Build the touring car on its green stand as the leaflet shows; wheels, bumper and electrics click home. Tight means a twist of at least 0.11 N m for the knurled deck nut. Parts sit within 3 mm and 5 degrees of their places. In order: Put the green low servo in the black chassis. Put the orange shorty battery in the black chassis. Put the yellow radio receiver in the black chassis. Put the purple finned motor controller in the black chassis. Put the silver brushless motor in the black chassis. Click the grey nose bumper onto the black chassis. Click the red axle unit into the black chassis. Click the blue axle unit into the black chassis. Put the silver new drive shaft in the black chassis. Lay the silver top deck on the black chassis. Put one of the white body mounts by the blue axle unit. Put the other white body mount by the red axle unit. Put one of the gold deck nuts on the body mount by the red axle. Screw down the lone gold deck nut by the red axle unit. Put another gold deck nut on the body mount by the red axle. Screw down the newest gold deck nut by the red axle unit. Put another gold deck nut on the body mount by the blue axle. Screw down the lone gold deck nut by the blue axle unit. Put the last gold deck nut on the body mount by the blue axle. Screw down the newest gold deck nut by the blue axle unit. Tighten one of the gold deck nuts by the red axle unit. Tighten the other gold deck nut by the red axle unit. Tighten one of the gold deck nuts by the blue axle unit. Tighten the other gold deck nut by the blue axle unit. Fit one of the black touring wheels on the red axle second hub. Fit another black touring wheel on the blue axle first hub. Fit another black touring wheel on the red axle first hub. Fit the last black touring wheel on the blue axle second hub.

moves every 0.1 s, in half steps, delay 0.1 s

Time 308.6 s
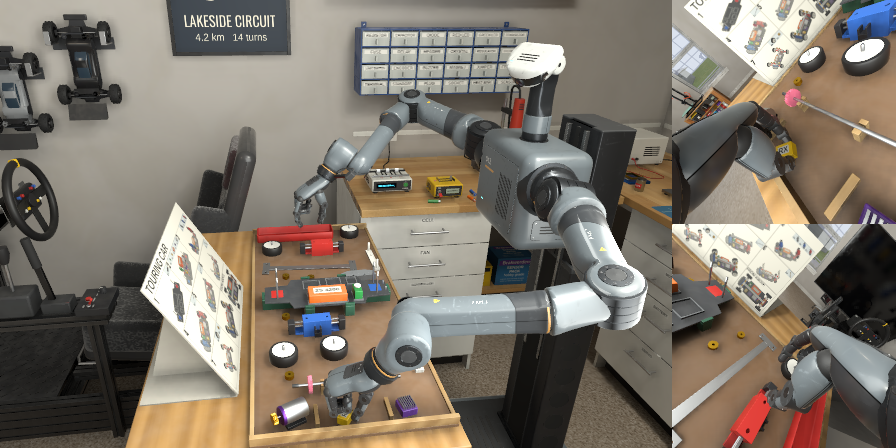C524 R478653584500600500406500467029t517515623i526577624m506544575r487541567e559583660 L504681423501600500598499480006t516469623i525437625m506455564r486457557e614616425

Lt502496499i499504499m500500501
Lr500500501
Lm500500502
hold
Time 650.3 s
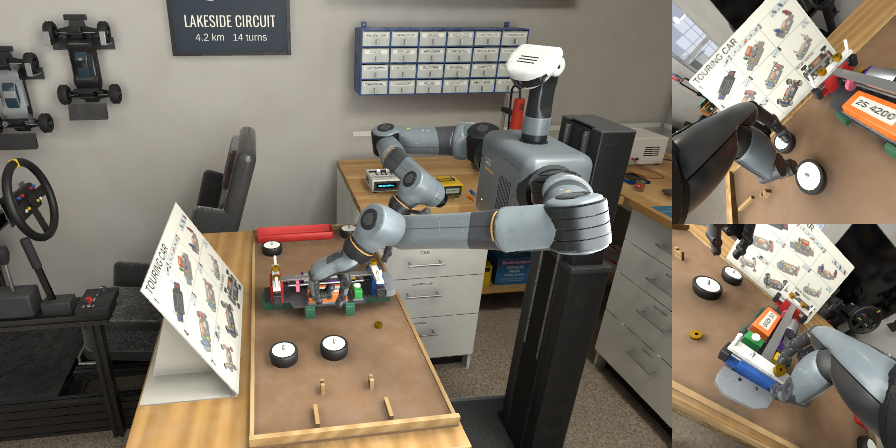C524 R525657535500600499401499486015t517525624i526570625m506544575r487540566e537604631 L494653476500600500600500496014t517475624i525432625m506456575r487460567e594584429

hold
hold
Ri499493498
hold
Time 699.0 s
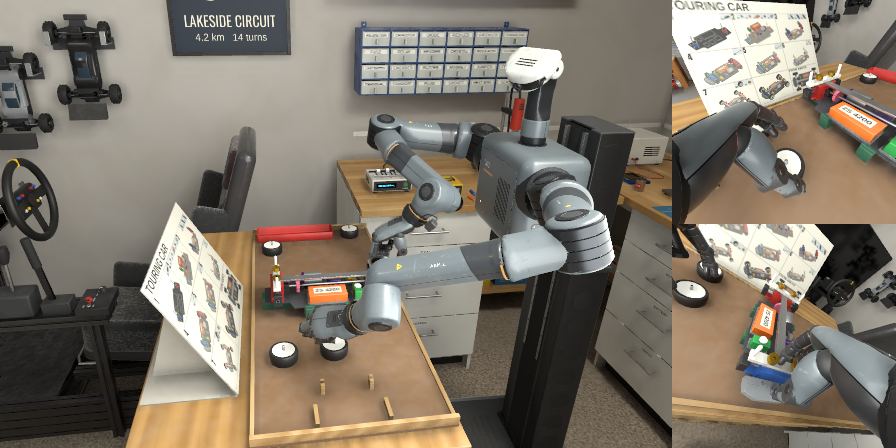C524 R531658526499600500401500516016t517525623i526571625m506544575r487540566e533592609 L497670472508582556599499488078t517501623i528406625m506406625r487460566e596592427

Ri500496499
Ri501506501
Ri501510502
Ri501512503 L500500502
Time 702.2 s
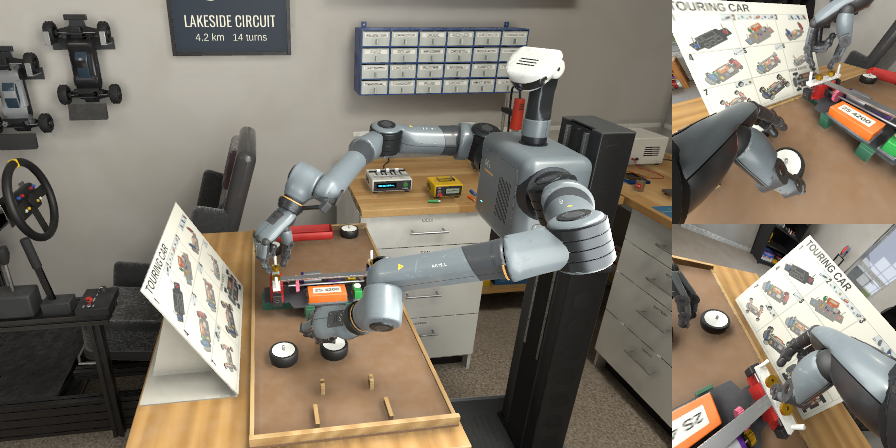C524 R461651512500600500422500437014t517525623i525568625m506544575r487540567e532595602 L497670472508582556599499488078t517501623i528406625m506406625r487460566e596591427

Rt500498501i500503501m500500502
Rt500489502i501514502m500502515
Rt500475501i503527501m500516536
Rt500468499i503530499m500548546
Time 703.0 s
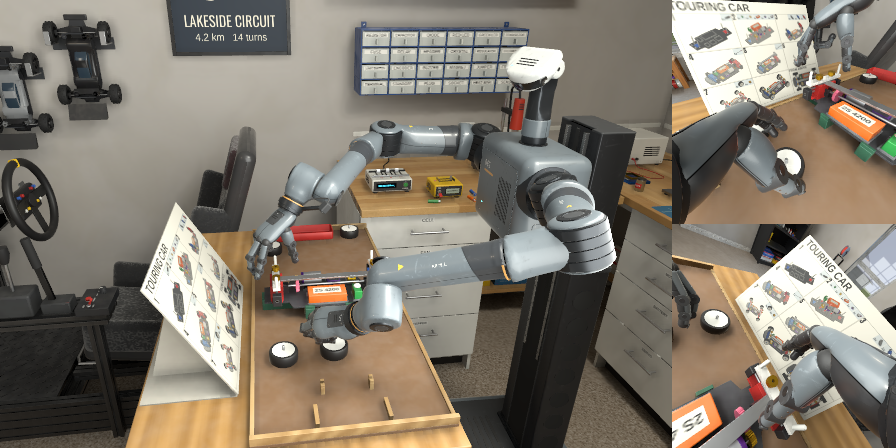C524 R462652512500600500422500437096t517488622i529604624m506600625r487540567e532595602 L497670471508582556599499488078t517501623i528406625m506406625r487460566e596591427

hold
Rt500510502i500496501m500494500
Rt500516502i499491501m500488500
Rt500517501i499490500m500488500
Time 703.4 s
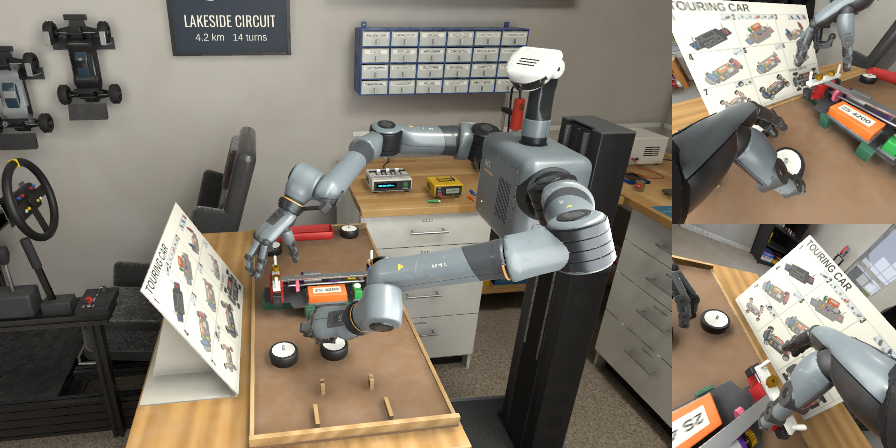C524 R462652512500600500422500437094t517492623i528601625m506604625r487540567e532595602 L497670471508582556599499488078t517501623i528406625m506406625r487460566e596591427

Rt500512500i499493499m500488500
Rt500510500m500488500
Rt500512500i500495499m500488500
Rt500515500i499491499m500488500
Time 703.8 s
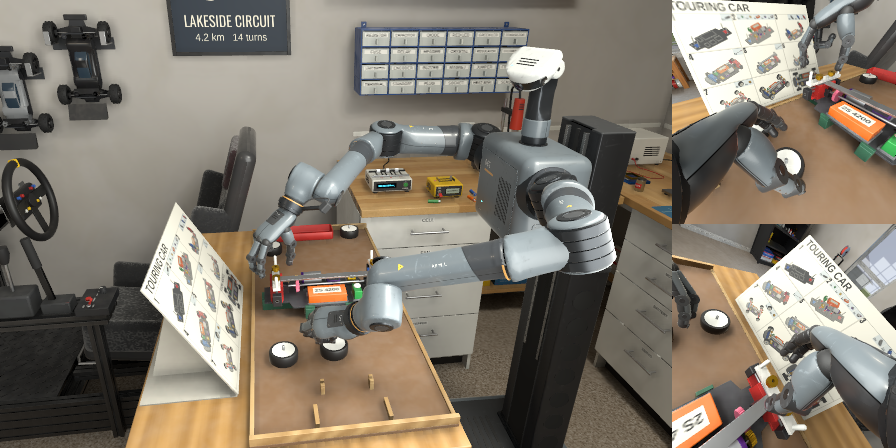C524 R462652512500600500422500437061t517510624i527590625m506586625r487540567e532595602 L497670471508582556599499488078t517501623i528406625m506406625r487460566e596591427

Ri499490500m500488500
Rt500508500i499489500m500488500
Rt500501500i499488500m500495500
Rt500501500i500495500m500496500
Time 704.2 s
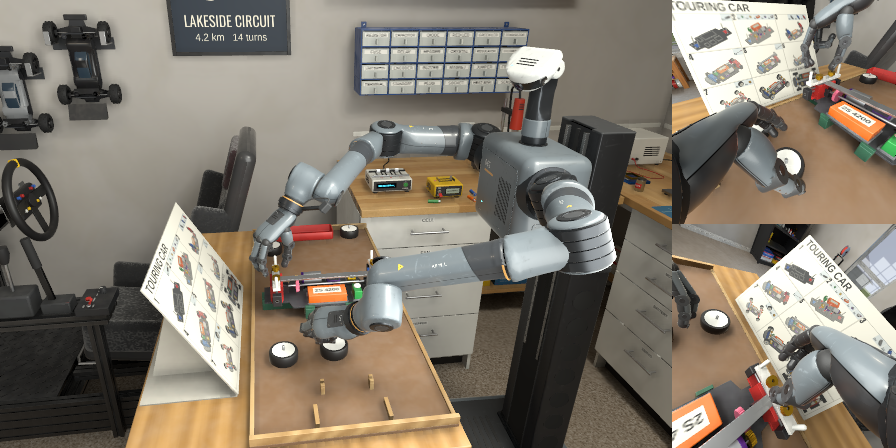C524 R462652512500600500422500437037t517522624i526578625m506573625r487540567e532595602 L497670471508582556599499488078t517501623i528406625m506406625r487460566e596591427

Rt500501500i499494500
Rt500506499i500497499m500495499
Rt500501500i500498500m500499500
Ri500499500
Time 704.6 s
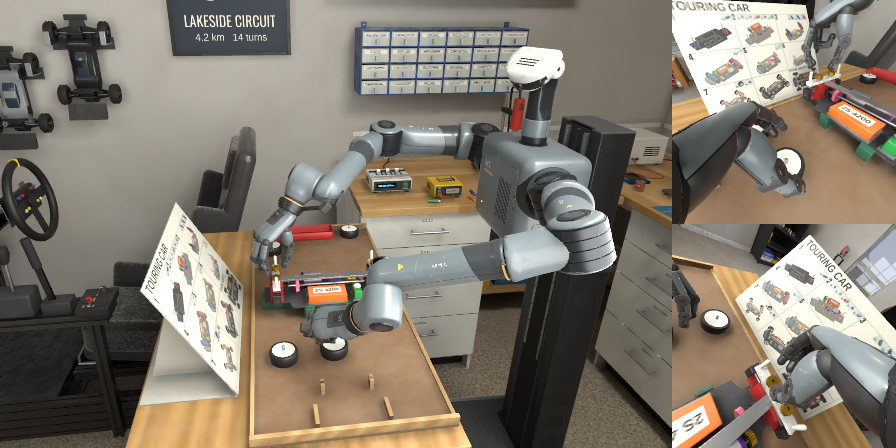C524 R462652512500600500422500437029t517524623i526571624m506570624r487540567e532595602 L497670471508582556599499488078t517501623i528406625m506406625r487460566e596591427

hold
Rt500499500
hold
R500500500
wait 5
R500502500
hold
hold
hold
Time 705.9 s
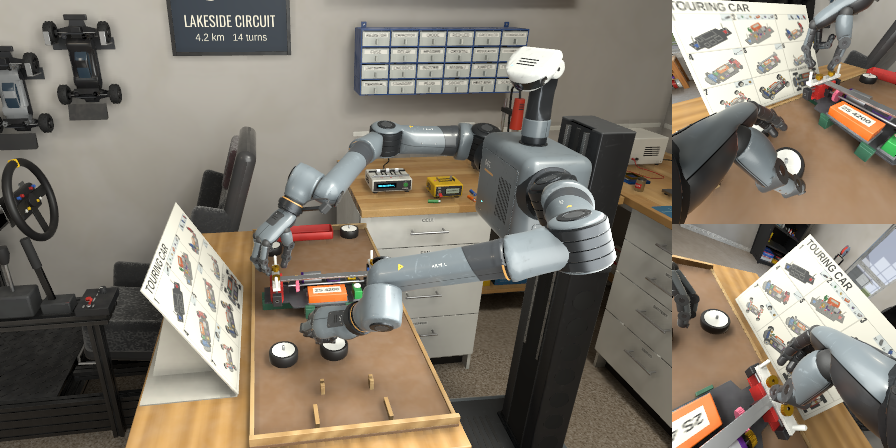C524 R461652512500600500422500437031t517523624i526571625m506570625r487540567e532595602 L497670471508582556599499488078t517501623i528406625m506406625r487460566e596591427

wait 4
R500506500
R500518500
R500526500
R500528500
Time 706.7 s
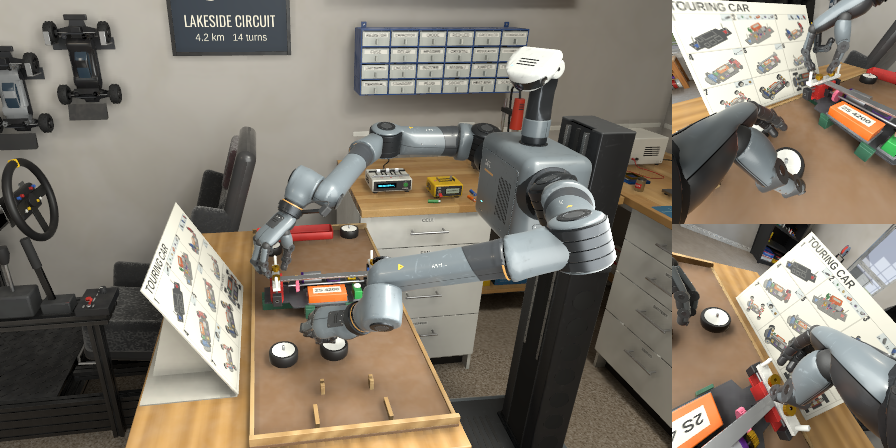C524 R461655512500600500422500437031t517523624i526571625m506570625r487540567e532597601 L497670471508582556599499488078t517501623i528406625m506406625r487460566e596591427

R500524500
hold
hold
hold
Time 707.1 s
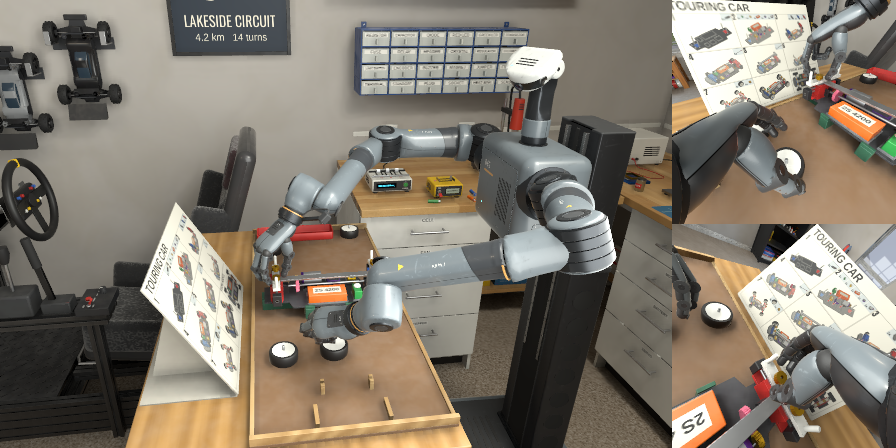C524 R461658512500600500422500437031t517523624i526571625m506570625r487540567e532599601 L497670471508582556599499488078t517501623i528406625m506406625r487460566e596591427

Rt500501500i500499500m500499500
R500500500t501508499i500496499m500496499r500500499
Rt500501500i500498500m500499500r500500501
Rt500506499i500497499m500497499r500501500
Rt501517495i499491498m500492497r500501498
Rt503528490i499486496m500486495r500500497
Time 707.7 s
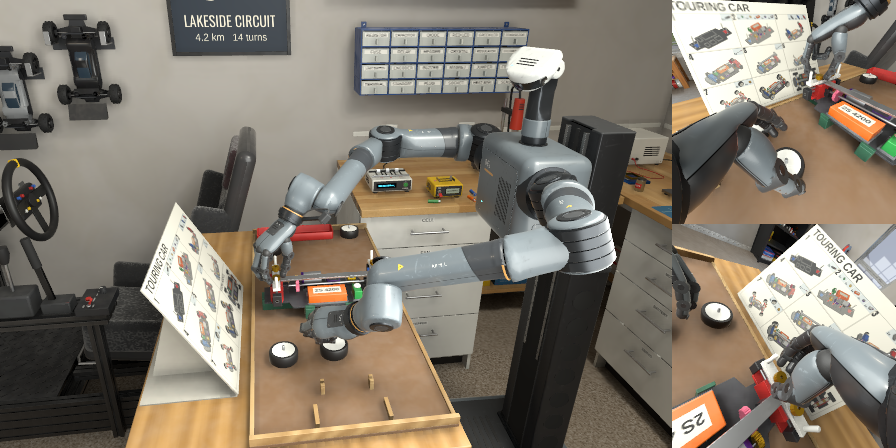C524 R461658512500600500422500437025t517526623i525568624m506568624r487540567e532599601 L497670471508582556599499488078t517501623i528406625m506406625r487460566e596591427

Rt503524491i499489497m500489496r500500497
R496500499t503526489i499491497m500492497r500500497
Rr500500497
Rt502526489i499491497m500492497r500500497
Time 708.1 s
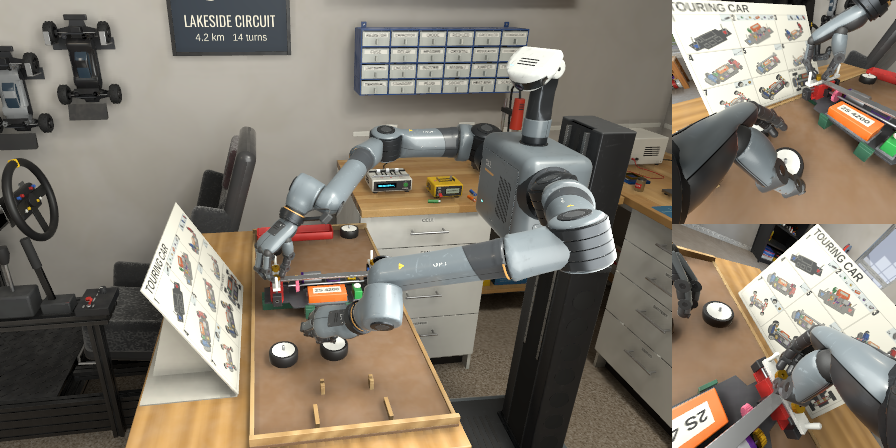C524 R462659512500600500422500437010t518533622i525560622m506560622r487541563e532599601 L498670472507582556599499488078t517501623i528406625m506406625r487460566e596591427

R494500499t503529487i499487496m500489496r500500497
Rt503530487m500488496
Rr500501497
Rm500488495
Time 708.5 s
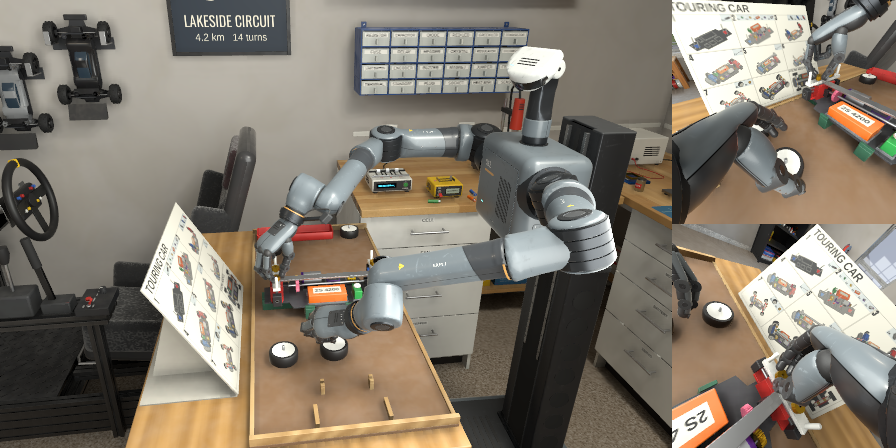C524 R462659512500600500422500437010t518533622i525559623m506559622r487541560e532599601 L498670472507582556599499488078t517501623i528406625m506406625r487460566e596591427

hold
Rt503531486r500501499
hold
hold
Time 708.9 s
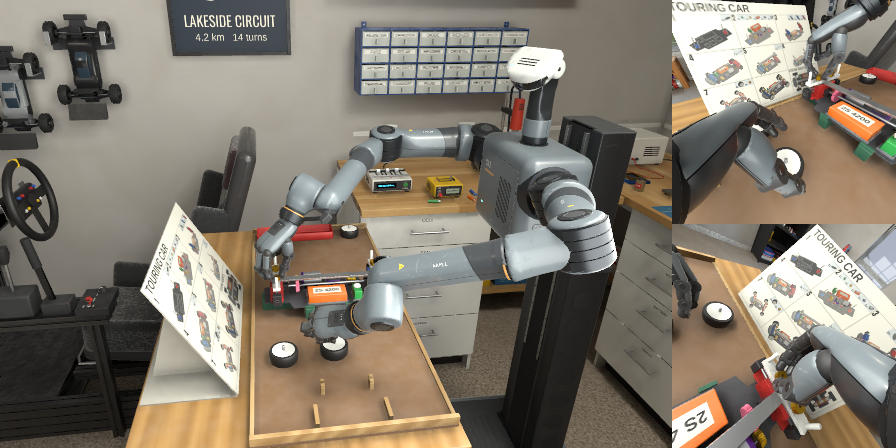C524 R462659512500600500422500437009t517533622i525559623m506559622r487542557e532599601 L498670472507582556599499488078t517501623i528406625m506406625r487460566e596591427

R494502501500512502500
R494502501500528502500
R494502501500536500500
R494502501500538500500 L496502501
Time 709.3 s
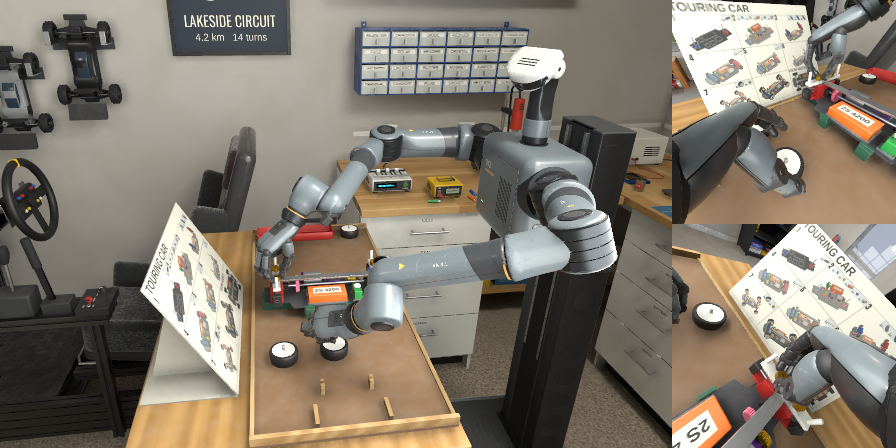C524 R462659512499600500415499448009t516533622i525559623m506559623r486542557e532599601 L498670472507582556599499488078t517501623i528406625m506406625r487460566e596591427

R493502503500540500500e502494482
R493500503500540500500
R493500503502540500500
R493502503502540500500t508531486
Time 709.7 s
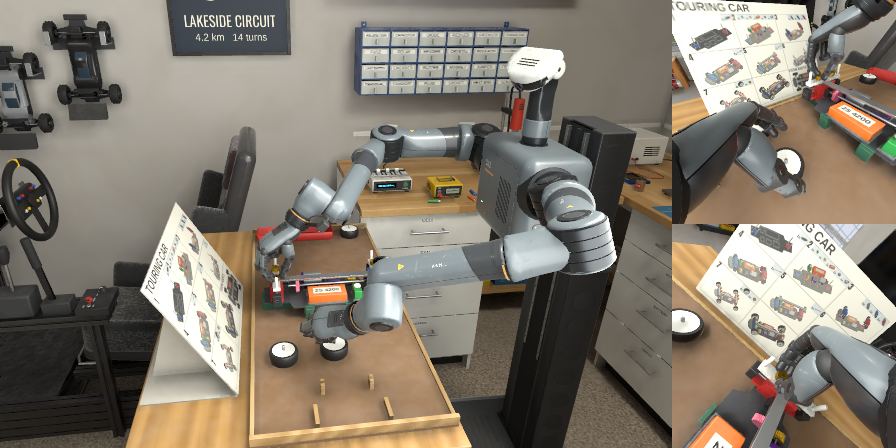C524 R462659511500600500404500474009t514533622i525558623m506559623r486542557e533598597 L497670472507582556599499488078t517501623i528406625m506406625r487460566e596592427

R493500505500540500500
R493500505500540500500
R493502505502540500500
R493500505502540502500e508498461
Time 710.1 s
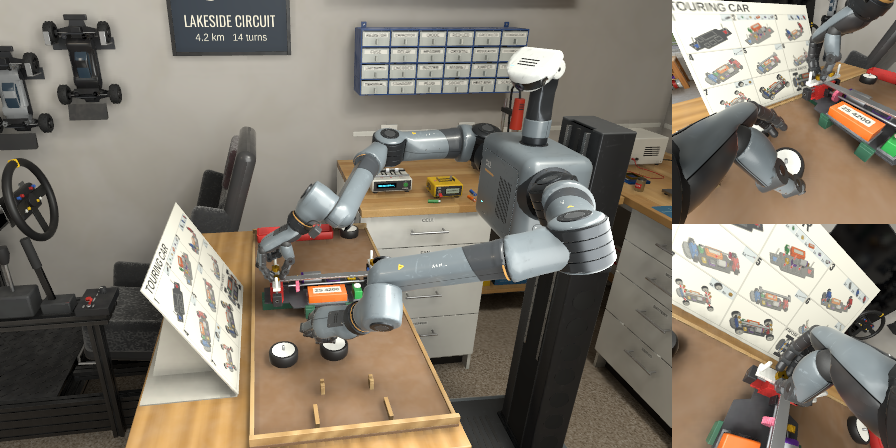C524 R462659511500600500400500502009t515533622i525558623m506559623r486542557e534599591 L497670472507582556599499488078t517501623i528406625m506406625r487460566e596592427

R493500505500540502500
R495500505500540500500
R494500507502540500500t509531486m500488494
R495500505502540500500
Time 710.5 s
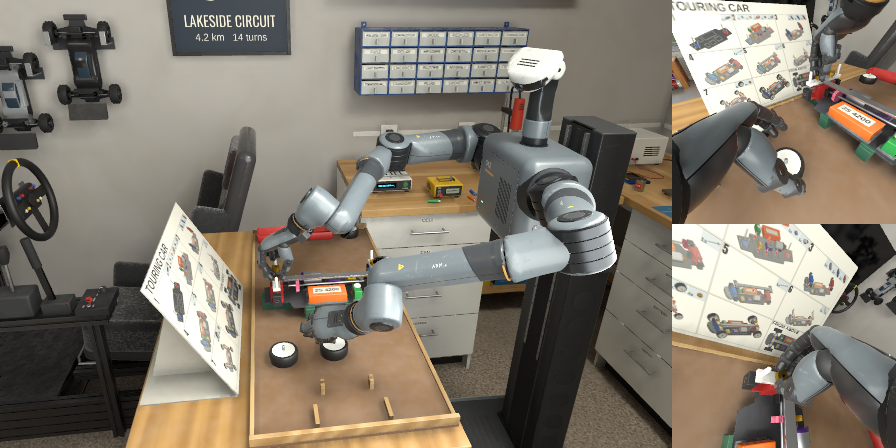C524 R462659512500600500405500530009t514533622i525558623m506559623r486542557e536599582 L497670472507582556599499488078t517501623i528406625m506406625r487460566e596592427

R495500505500532500500 L500500500
R495500503500522500500
R497500505502516500500
R497500504500514502500
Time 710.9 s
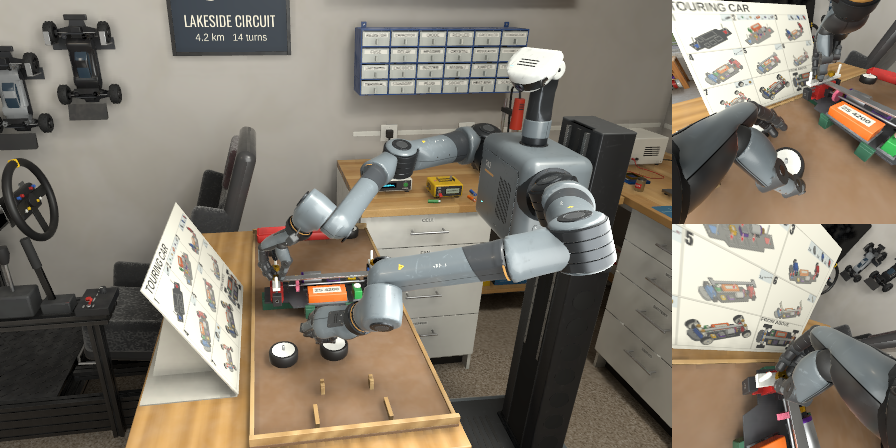C524 R462659512500600500412500548008t515533622i525558623m506559623r486542557e540602573 L497670472507582556599499488078t517501623i528406625m506406625r487460566e596592427

R495500503500514502500 L500500500
R495500503500514500500e520502463 L500500500
R495500503502510500500
Rt510531486
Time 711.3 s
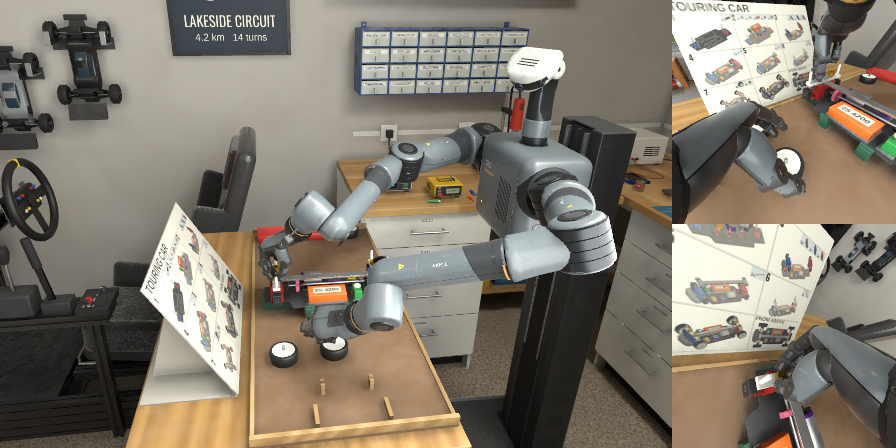C524 R462659512500600500417500556008t515533622i525558623m506559623r486542557e543603568 L498670472507582556599499488078t517501623i528406625m506406625r487460566e596592427

hold
hold
R498500502500500500500
hold
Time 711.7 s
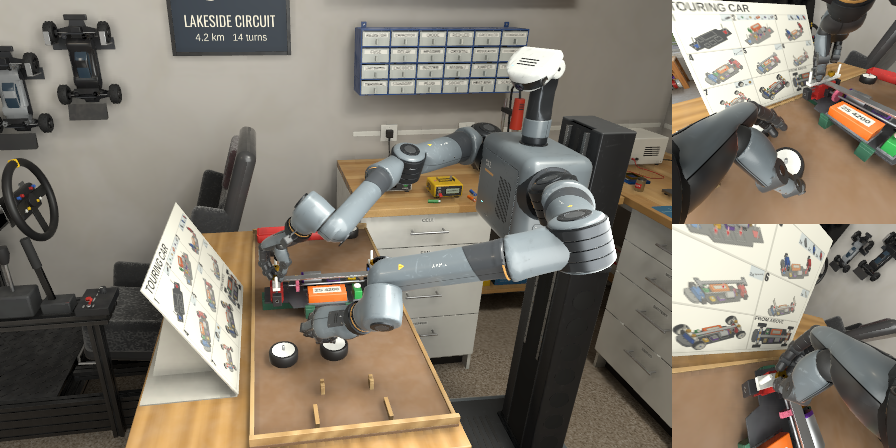C524 R462659512500600501417500556008t517534622i525558623m506559623r486542557e544603566 L498670472507582556599499488078t517501623i528406625m506406625r487460566e596592427

hold
hold
R495500503500490500500t505522491i499492497m500491495
R495500505500478500500t501507498i500498499m500497499
Rt500499500i500501500m500501500
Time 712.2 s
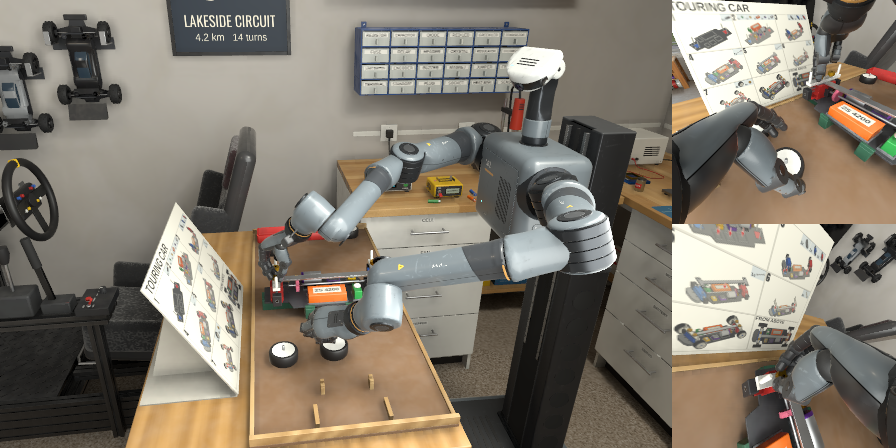C524 R462659512500600501416500554008t518534622i525558623m506559623r486542557e542602568 L498670471507582556599499488078t517501623i528406625m506406625r487460566e596592427

R495498503500494500500t500499500i500501500m500502500
Rt500500499i500502500m500503500
R498498502500494500500t500500499i500503500m500503500
R500498502500468500500t500495500i501507501m500507501r500499502
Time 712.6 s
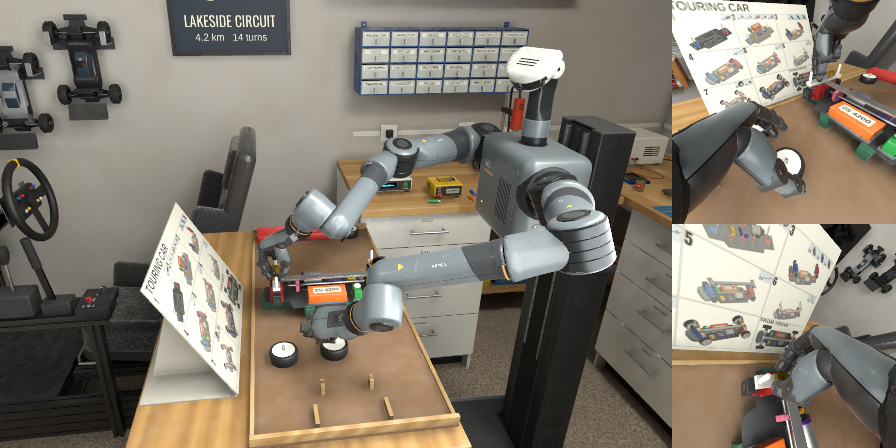C524 R461659512500600501412500547014t518530623i525560623m506561623r486542557e540601573 L497670471508582556599499488078t517501623i528406625m506406625r487460566e596592427

R500500502500440500500t499493500i501508501m500507501r500499505
R500500502498424500500t499492501i501507501m500506501r500499505e471480592
R502500500498420500500t499496501m500504501r500499506
R502500498500420500500t500499501i500502501r500499505
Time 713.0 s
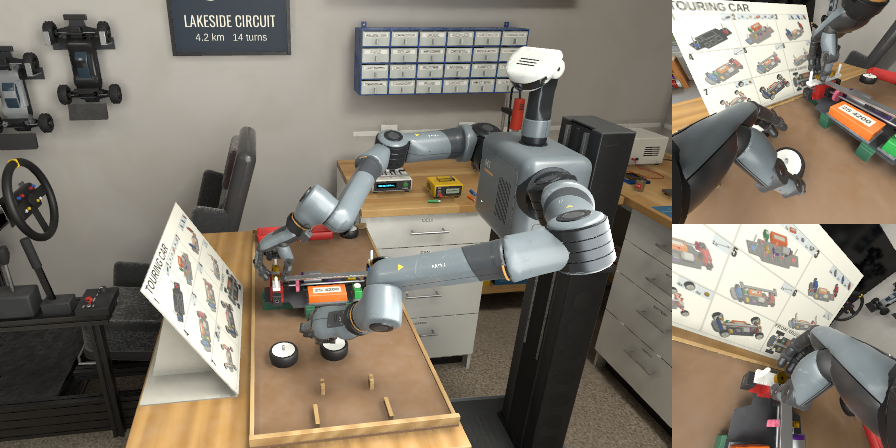C524 R461658512500600501400499504029t517523623i525568624m506569624r487541562e534597591 L497670472508582556599499488078t517501623i528406625m506406625r487460566e596591427

R502500498500420498500i500502501r500499504
R502500498498420498500t500501500e495500546 Le502500500
R500500500498426500500
R500498500498454500500
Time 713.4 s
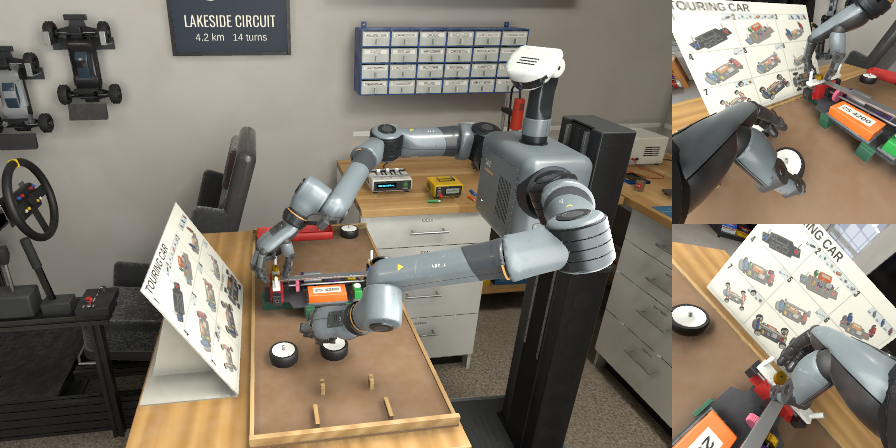C524 R461658512500600501411500454031t517522624i526570625m506570624r487540566e533597599 L497670471508582556599499488078t517501623i528406625m506406625r487460566e596591427

R500498500498482500500t500503500i500497500m500498500
Rt500505499i500497499
R500502500t501516497i499491498m500493498r500500498
Rt500502500i500498500m500499500r500500501
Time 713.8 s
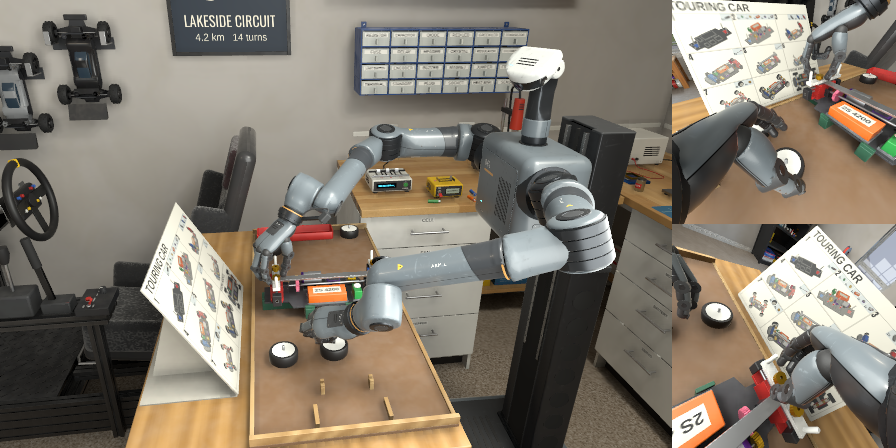C524 R461658512500600500423500436027t517525623i525569625m506569624r487540566e532598601 L497670471508582556599499488078t517501623i528406625m506406625r487460566e596591427

R500500502t501512497i500494499m500495498r500500499
Rt502521493i499491497m500492497r500500497
Rt500497501i500500501m500499501r500500501
Rt500500501i500503501m500503502r500500501
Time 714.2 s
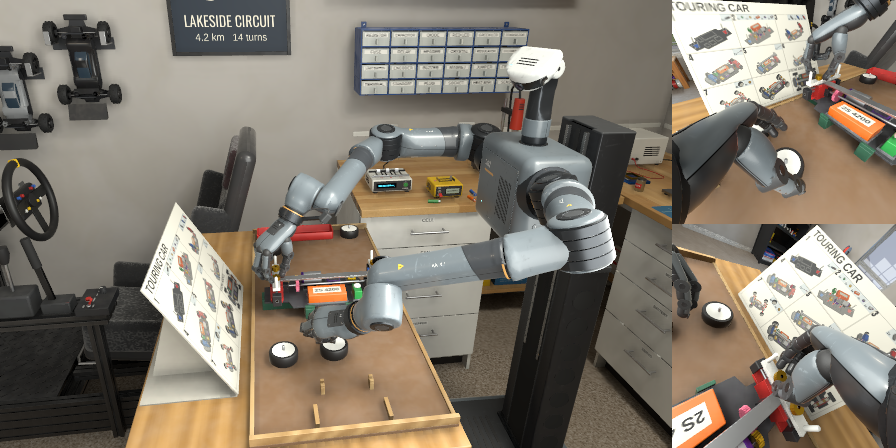C524 R462659512500600500423500437015t517530622i525561623m506563622r487540565e532598601 L497670472508582556599499488078t517501623i528406625m506406625r487460566e596591427

R496500497t501510498i500498500m500501501r500501500
Rt500501500i500502500m500501501r500500501
Ri500500501m500498501
Rt500504499i500501500m500501500
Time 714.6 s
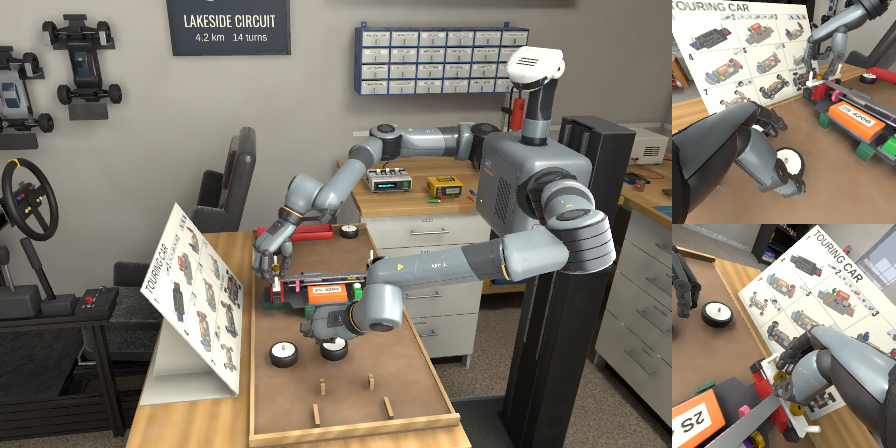C524 R461659512500600500423500437017t517529623i525562624m506563624r487541565e532598601 L497670472508582556599499488078t517501623i528406625m506406625r487460566e596591427

Rt501513497i500495499m500496498r500500498
Rt502523493i499491497m500492496r500500497
Rt503527491i499490497m500490496
Rt503523492i499493497m500495498r500500497
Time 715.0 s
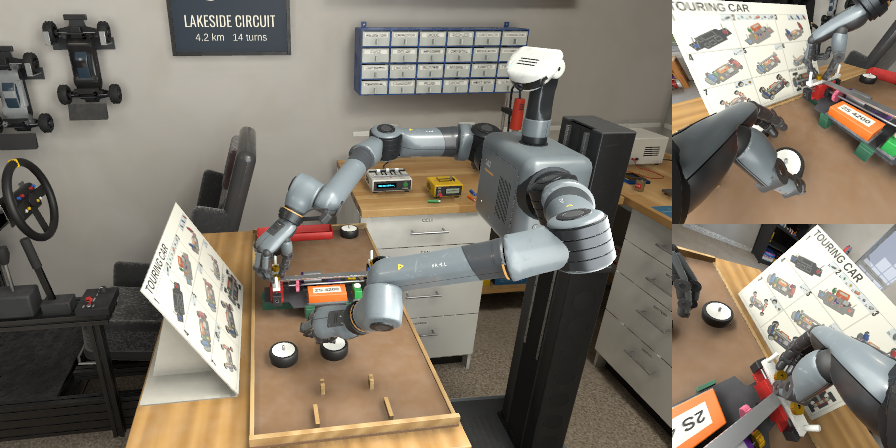C524 R462659512500600500423500437011t516531623i525560624m506559622r487540564e532598601 L498670472507582556599499488078t517501623i528406625m506406625r487460566e596591427

Rt504523492i499490497m500495499r500500497
Rt505532486i499486494m500491496
Rt506533485i499485494m500490495r500500497
Rt506535484i499484494m500489495
Rr500501497
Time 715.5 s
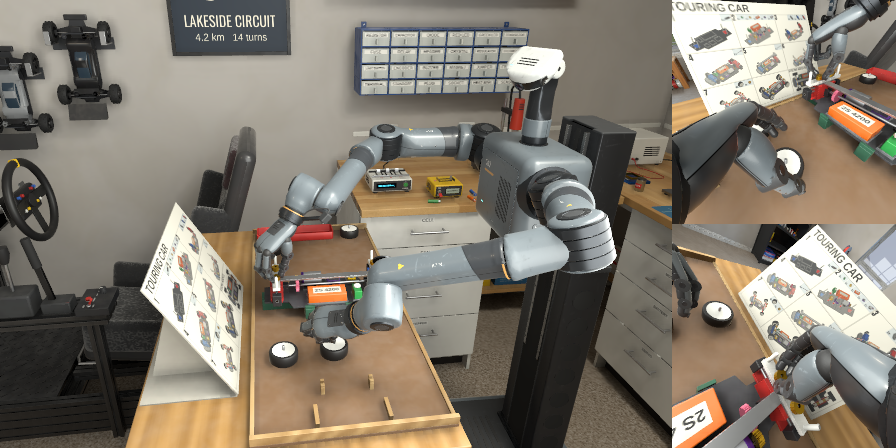C524 R462659512500600500423500437010t515532623i525560623m506558622r487540560e532598601 L498670472507582556599499488078t517501623i528406625m506406625r487460566e596591427

hold
Rr500501498
R496500497500504500500
R496500497500516500500
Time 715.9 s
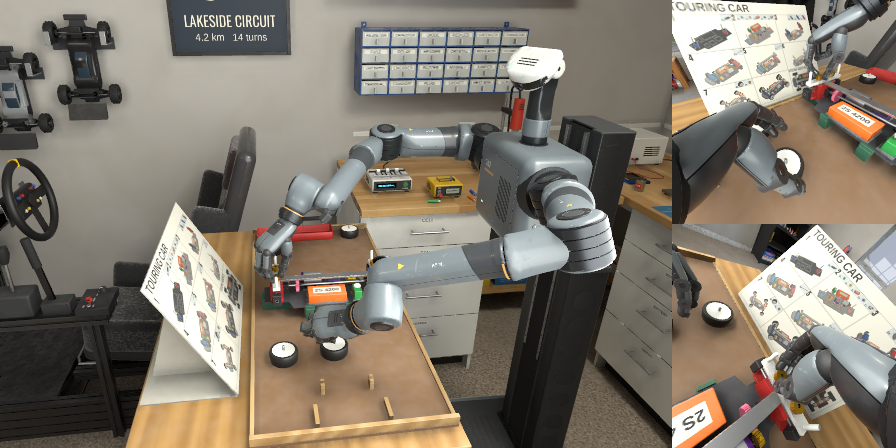C524 R462659512500600500423500437009t515532623i525559624m506557622r487541558e532598601 L498670472507582556599499488078t517501623i528406625m506406625r487460566e596591427

R496500497500528500500t507535484r500501499
R496500497500534502500
R496500497500536502500e501490484
R496500497500538500500
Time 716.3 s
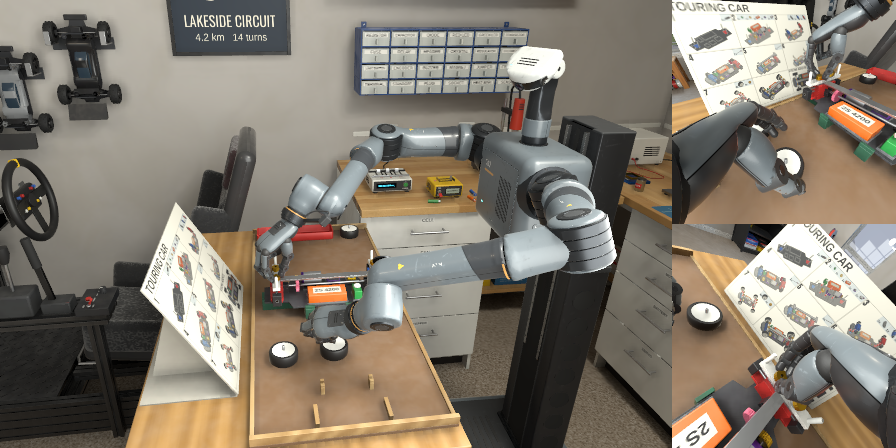C524 R462659512500600500413500451009t513532623i525559624m506557622r487542557e532598600 L498670472507582556599499488078t517501623i528406625m506406625r487460566e596591427

R496500497500538500500
R495500497500536500500t512534484r500501500
R494500499500536500500
R496500499500538500500
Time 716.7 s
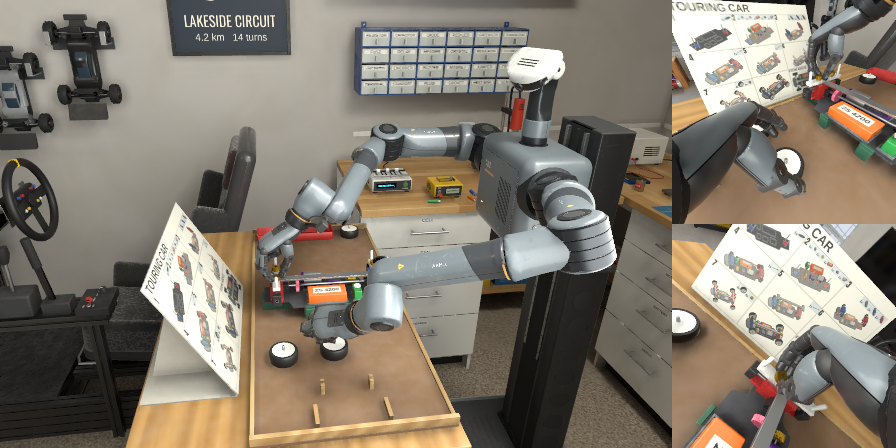C524 R462659512500600500403500475008t511533623i525558623m506557622r486542556e533597596 L498670472507582556599499488078t517501623i528406625m506406625r487460566e596591427

R494500501502536502500
R494500501502528502500
R496500501500520500500t511535484m500487494
R496500501500516500500
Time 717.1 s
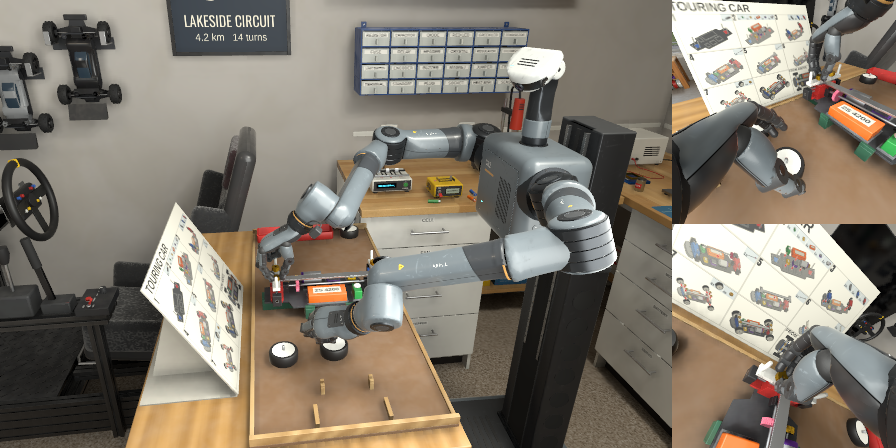C524 R462659512499600500400499499008t513533623i524557623m506558623r486543556e534597590 L498670471507582556599499488078t517501623i528406625m506406625r487460566e596591427

R495500503500514500500 L498500502
R495500503500514500500
R495500503500514500500
R495500503500514502500
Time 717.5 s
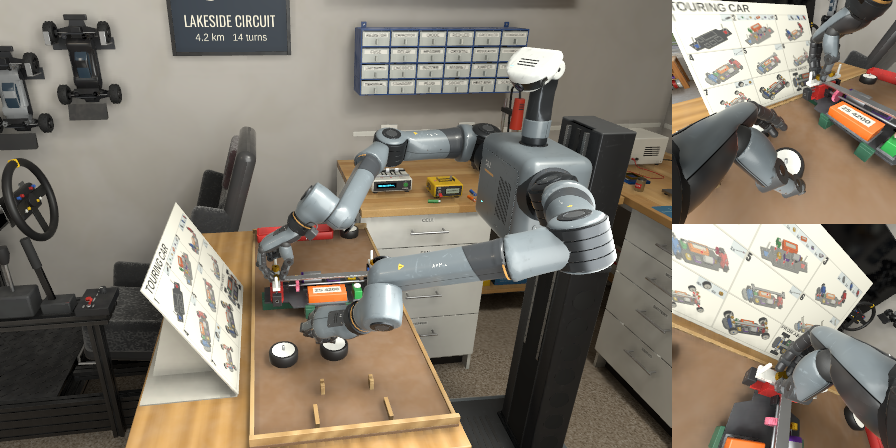C524 R462659512500600500400500508008t514533623i524557623m506559623r486543556e534598588 L497670472507582556599499488078t517501623i528406625m506406625r487460566e596591427

R495500503500514502500
R495500503500514500500t512535484m500487493
R498500500500498500500
hold
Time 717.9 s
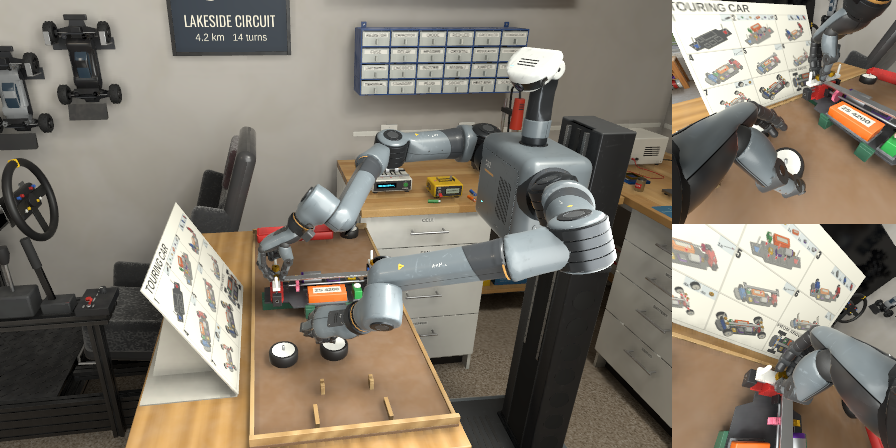C524 R462659512500600500402500517008t514533623i524557623m506559623r486543556e535598585 L497670472507582556599499488078t517501623i528406625m506406625r487460566e596591427

hold
R498500502
hold
R498502502500504500500
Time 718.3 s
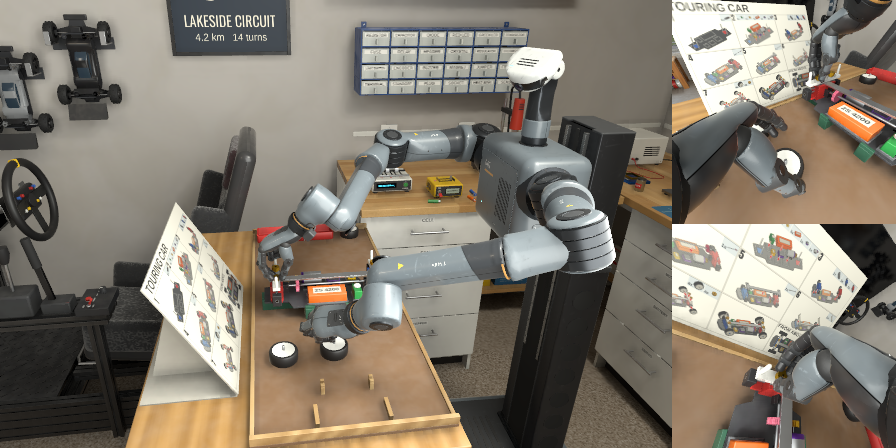C524 R462659512500600500401500514008t516533623i524558623m506559623r486543556e535598586 L497670472508582556599499488078t517501623i528406625m506406625r487460566e596591427

R498502502500516500500 L500500500
R496502501500522500500t507525490i499490496m500490495
R495502503502496500500t502507498i500497499m500497499
R495502503500472500500t500499500i500501500m500501500
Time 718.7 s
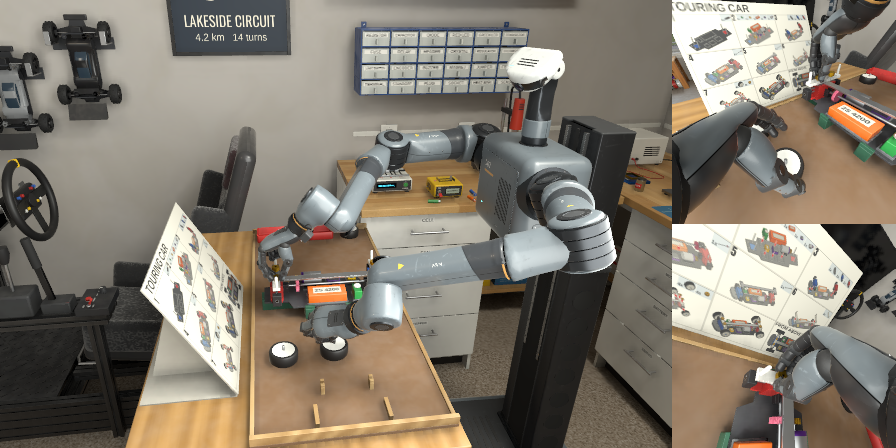C524 R462659512500600500402500522008t516533623i524558623m506559623r486543556e535599584 L498670472507582556599499488078t517501623i528406625m506406625r487460566e596591427

R497500504500476500500t500499500i500502500m500501500
Rt500499500i500502500m500502500
R498500500500498500500t500499499i500503500m500503500
Rt500495499i501507500m500507500r500499502
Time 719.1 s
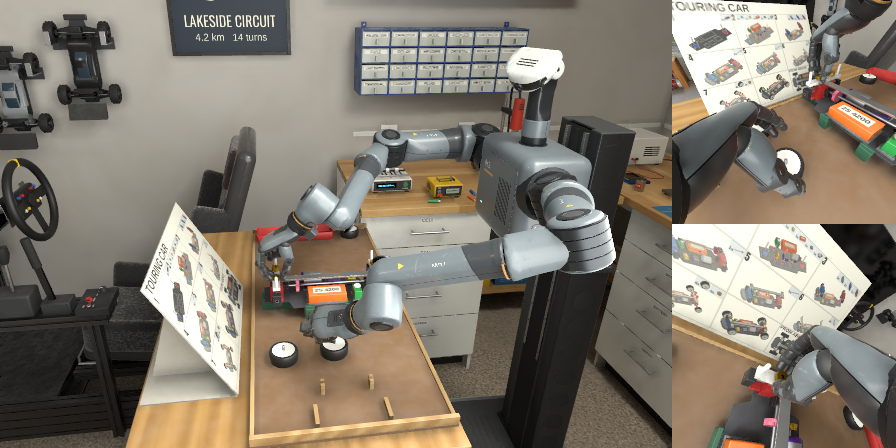C524 R461659512499600500400499508014t516529624i525560624m506560623r486543556e534599588 L497670472508582556599499488078t517501623i528406625m506406625r487460566e596591427

Rt500492499i501510501m500509501r500498506
Rt501493500r500497507
Rt501497501r500498506
Rm500502501r500499505
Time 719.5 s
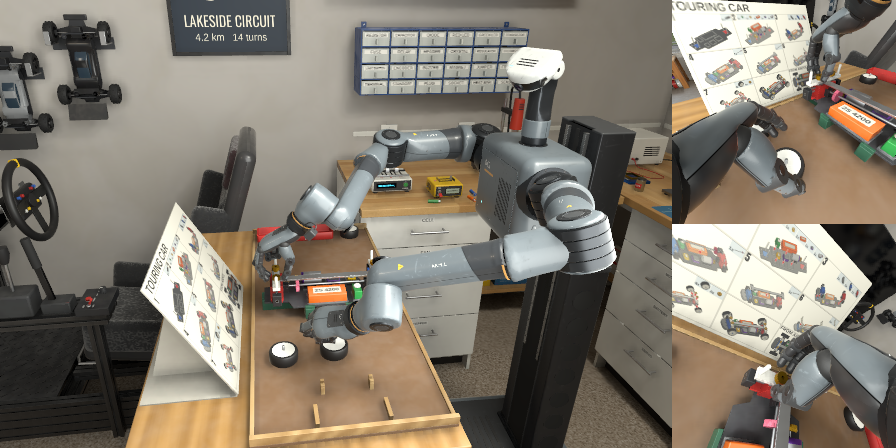C524 R461659512499600500400499508029t516523623i525569624m506568623r487541561e534599588 L497670472508582556599499488078t517501623i528406625m506406625r487460566e596591427

Rr500500503 L500500500
Rt500501500
hold
R502498500
hold
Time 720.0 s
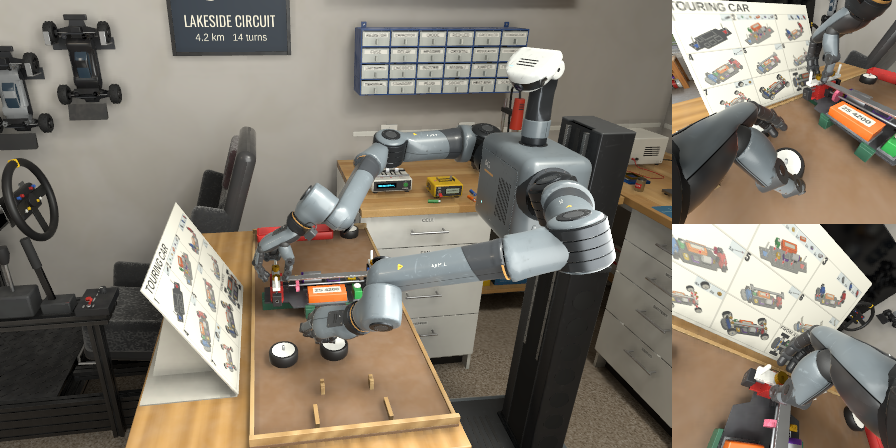C524 R461659512500600500400499508031t517523624i526570624m506570624r487540566e534599588 L497670472508582556599499488078t517501623i528406625m506406625r487460566e596591427

hold
hold
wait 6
R500490500
R500476500
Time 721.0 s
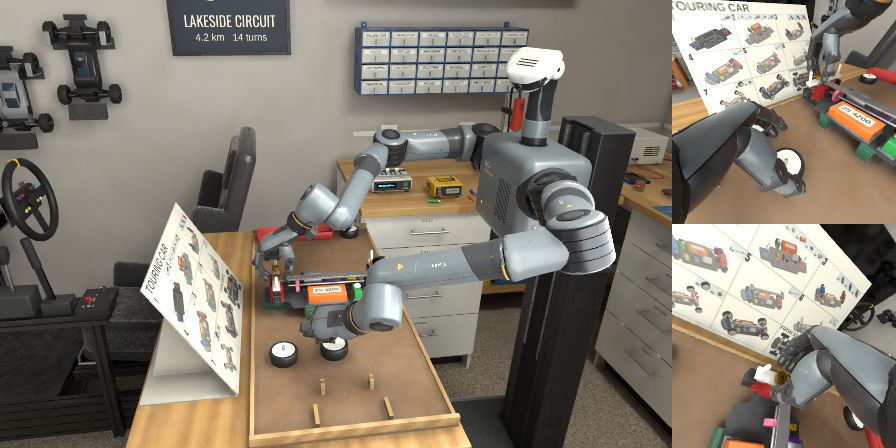C524 R461658512500600500400500508031t517523624i526570624m506570624r487540566e534598588 L497670472508582556599499488078t517501623i528406625m506406625r487460566e596591427

R500460500e502472502
R502454502500496500500e499472506
R501464506500486500500e496480520
R500480512500474500500
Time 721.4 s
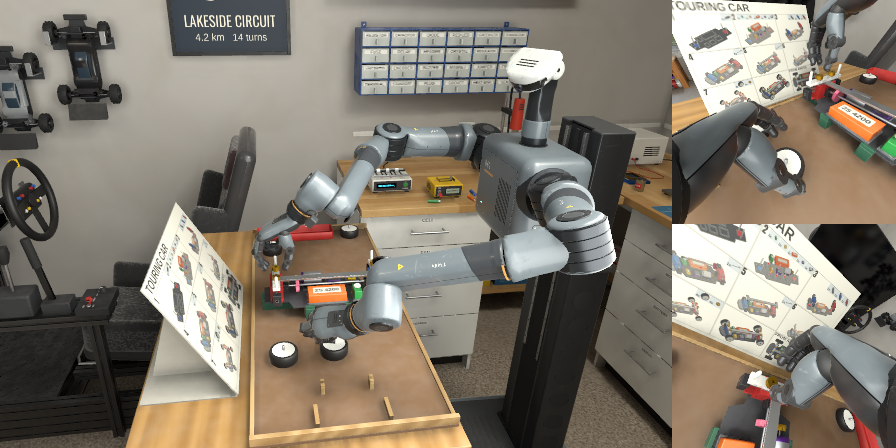C524 R461650512499600501400499505031t517523624i526570624m506570624r487540566e534594589 L497670472508582556599499488078t517501623i528406625m506406625r487460566e596592427

R496490518500460498500
R496494522500448498500
R497498526500442500500
R499500526498438500500
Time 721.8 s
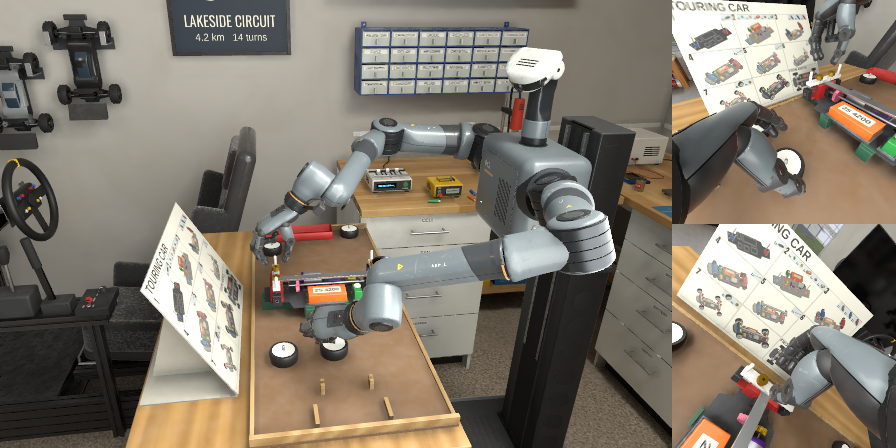C524 R461648516499600501404500473031t517523624i526570624m506570624r487540566e533593599 L497670472508582556599499488078t517501623i528406625m506406625r487460566e596591427

R497504526498436498500e501500547
R495504525498438498500e501506535
R495506524500446500500e501510525
R498512518500456500500
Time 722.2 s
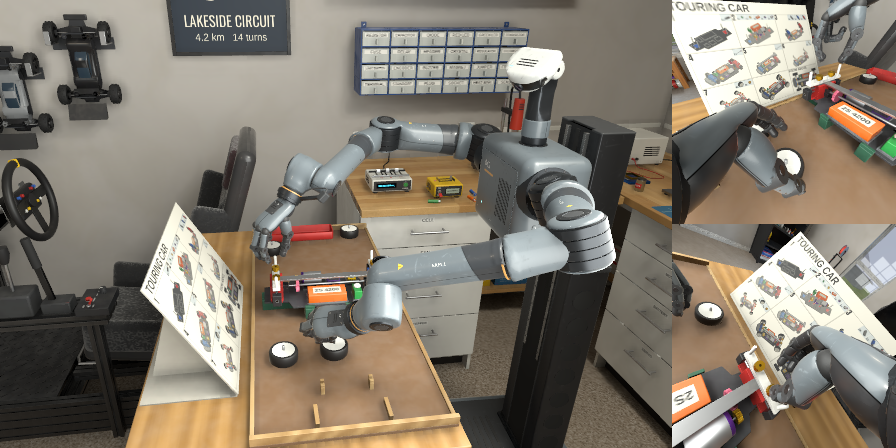C524 R460649521500600500425500433031t517523624i526570624m506570624r487540566e533594609 L497670472508582556599499488078t517501623i528406625m506406625r487460566e596591427

R500514512500470500500
R501514506500484500500
R499510504500494500500
hold
